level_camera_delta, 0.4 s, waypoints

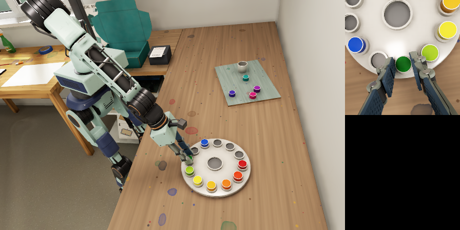R -62 691 532, 38 92 -5, -13 0 -99, 28. Base. Camera 745, -11 67 73, 99 17 0

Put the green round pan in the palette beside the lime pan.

R500500500501501500515
